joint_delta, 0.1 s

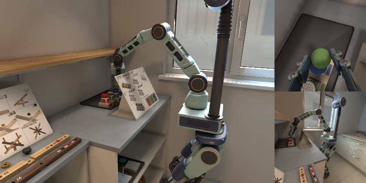R joints -6 34 -15 89 -28 39 69, 657 -163 147, 32 -45 -83, -81 -58 0, 51. Torso joints 340. Base. Camera -112 1197 534, 38 -88 -28, -92 -40 1

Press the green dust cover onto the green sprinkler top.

R412501467524459497586491 B500500500
